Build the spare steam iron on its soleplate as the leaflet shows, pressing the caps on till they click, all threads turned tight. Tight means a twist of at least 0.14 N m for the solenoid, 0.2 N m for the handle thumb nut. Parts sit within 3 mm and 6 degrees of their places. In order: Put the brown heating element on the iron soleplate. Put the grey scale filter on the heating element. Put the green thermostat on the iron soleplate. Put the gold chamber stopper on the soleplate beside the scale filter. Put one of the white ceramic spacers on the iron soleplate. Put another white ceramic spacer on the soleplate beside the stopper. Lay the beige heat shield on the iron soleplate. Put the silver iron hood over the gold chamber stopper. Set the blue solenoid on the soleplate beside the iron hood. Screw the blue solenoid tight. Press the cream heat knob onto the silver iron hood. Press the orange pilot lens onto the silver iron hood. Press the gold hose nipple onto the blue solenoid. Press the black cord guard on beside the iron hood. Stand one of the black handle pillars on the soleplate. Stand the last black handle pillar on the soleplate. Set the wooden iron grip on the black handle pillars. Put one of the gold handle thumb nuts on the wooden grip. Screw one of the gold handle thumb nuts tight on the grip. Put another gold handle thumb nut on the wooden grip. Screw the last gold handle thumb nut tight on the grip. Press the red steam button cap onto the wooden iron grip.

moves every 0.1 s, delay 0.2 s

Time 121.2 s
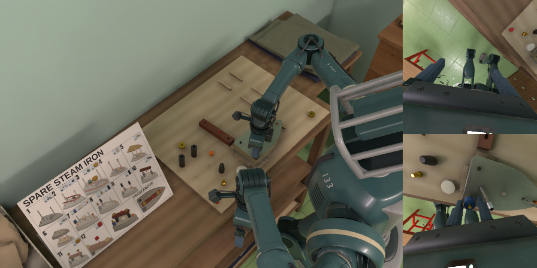C553 R549822478500600500507500600032e592759538 L531779386501600500529500596110e546713312

R500500500500443500500
R500500500500444500500
R500500500500448500468
R500500500500467500500
hold
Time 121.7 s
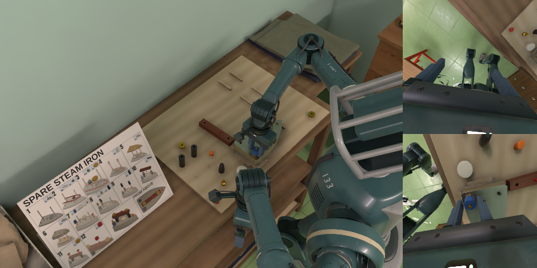C553 R549822478500600500416499554032e592759538 L531779386501600500529500596110e546713312

hold
R500500500499504500500
R500500500499523500500e501497500
R500500500500544500500
R500500500500553500500
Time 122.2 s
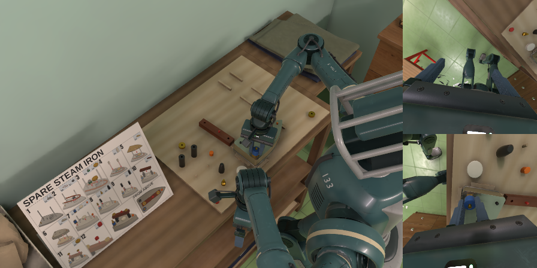C553 R549822478500600500410500543023e592758538 L531779386501600500529500596110e546713312

R500500500500554500500
R500500500500555500500e500500500
R500501500500555500500
R500501500500554500500
R500500500500554500500e500501499
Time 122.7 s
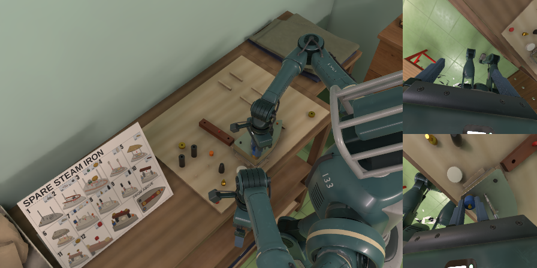C553 R549822478499600500488500599023e592759538 L531779386501600500529500596110e545712312

R500500500500555500500
R500500500500555500500
R501500500499555500500e501500500
R501500500499552499500
R500501500500533499500
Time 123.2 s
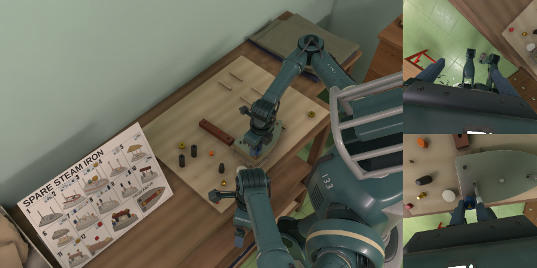C553 R549822478499600500579501561024e593760538 L531779386501600500529500596110e546713312

R500501501500513500510
R500500501500503500509
hold
hold
hold
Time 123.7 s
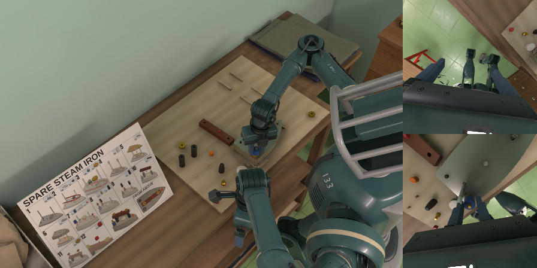C553 R549822478500600500596500526033e593760538 L531779386501600500529500596110e546713312

hold
R500493500
R500484499
R500476499500498500500
R499473498500494500500
R496477496500484500500
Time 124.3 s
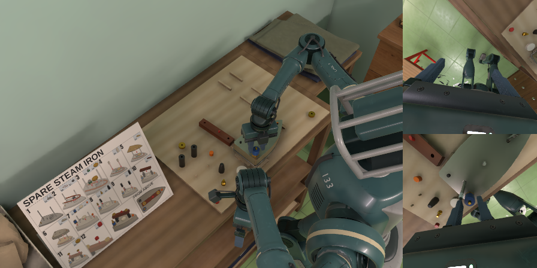C553 R549816477500600500596500527033e593757538 L531779386501600500529500596110e546713312

R493484494500475500500e491489495
R493491494500474500500
R494495494500475500500
R493497493500471500500
R491500492500467500500
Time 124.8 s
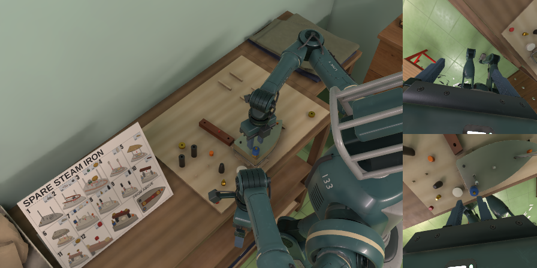C553 R546808474500600500577500564033e589753536 L531779386501600500529500596110e546713312

R490507491500463500500
R490515491500460500525
R490523491500460500500
R490528490500460500500e486512493
R491532491500464501500e487512492
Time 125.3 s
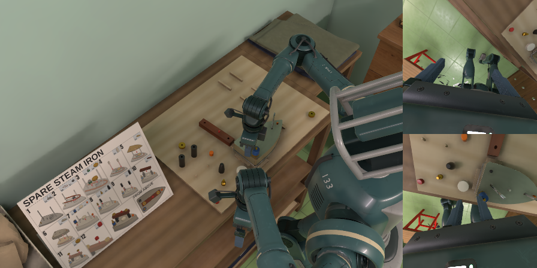C553 R541813470500600500516500599041e581757532 L531779386501600500529500596110e546713312

R493534493500471501500e490512493
R496528496500484500500e494512496
R498519499500494500500
R499510500
hold
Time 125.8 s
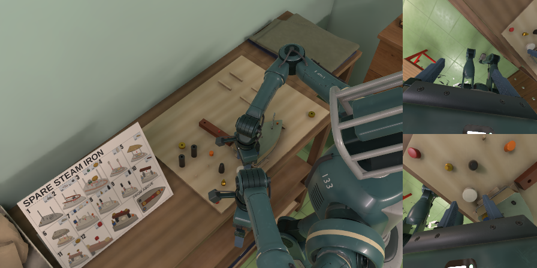C553 R537829466500600501473499596058e576763529 L531779386501600500529500596110e546713312

hold
hold
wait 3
R501507501
R501514501
R500516500499500500500
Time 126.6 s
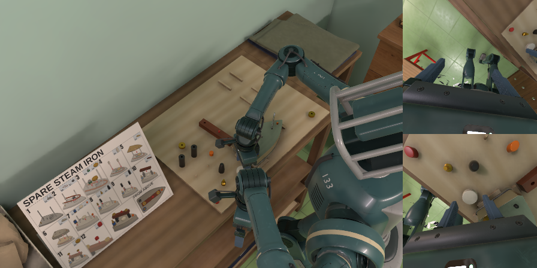C553 R537831467500600501473499596058e576764529 L531779386501600500529500596110e546713312

R500514500499500500470
R500509500
R500504500
hold
hold
